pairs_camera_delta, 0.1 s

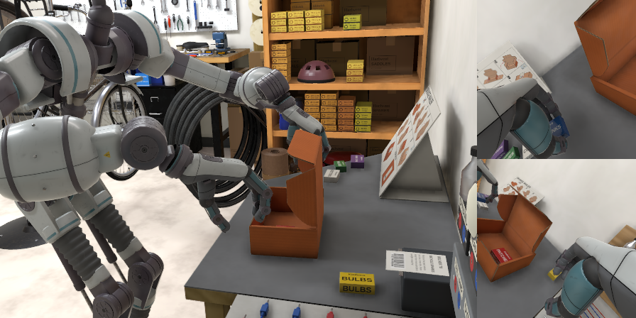R 4 116 949, 31 88 36, 93 -37 9, 50, tips 21 23 153, 29 93 155, 6 93 154. L 213 2 1456, 7 95 31, -89 -8 45, 36, tips 22 -27 153, 30 -83 155, 6 -84 155. Base. Camera 591, -6 -94 -32

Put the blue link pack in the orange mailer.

R: position x=+0 y=+0 z=+0 grip=+1 thumb thumb_x=+0 thumb_y=+0 thumb_z=+0 index index_x=+0 index_y=-1 index_z=+0 middle middle_x=+0 middle_y=+0 middle_z=+0 | L: position x=-60 y=+7 z=-33 rotation rx=+0.0 ry=-3.0 rz=-0.5 grip=-15 thumb thumb_x=+1 thumb_y=-10 thumb_z=-1 index index_x=+0 index_y=+7 index_z=-2 middle middle_x=+0 middle_y=+3 middle_z=-1 | base forward=+0 left=+0 turn_left=+0.0
